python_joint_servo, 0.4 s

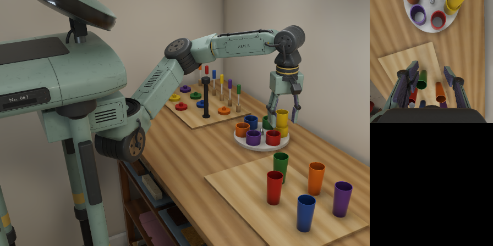R joints -37 114 75 91 -115 -103 -134, 706 -120 173, 0 0 -100, 96 -28 0, 58. Torso joints 610. Base. Camera -38 -1025 747, 37 81 -45, 90 -43 -3
arm.servo_j([-0.641, 1.990, 1.311, 1.596, -2.003, -1.797, -2.343])
arm.gripper.move(0.058)
torso.move(0.610)
base.move(0.000, 0.000, 0.000)

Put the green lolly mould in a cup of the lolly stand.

arm.servo_j([-0.546, 2.005, 1.312, 1.738, -2.043, -1.726, -2.520])
